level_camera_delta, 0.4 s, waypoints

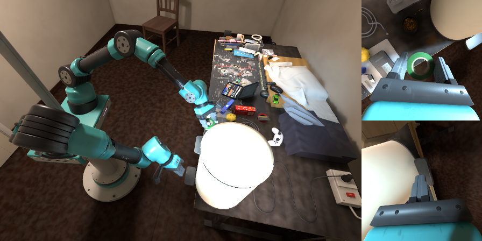R -2 794 315, 59 77 -24, -72 63 29, 0. L 152 725 561, 38 80 -47, -78 1 -63, 61. Camera 892, 0 79 62, 100 0 0

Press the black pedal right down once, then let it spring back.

R502504500500500500500 L493403464497509498490
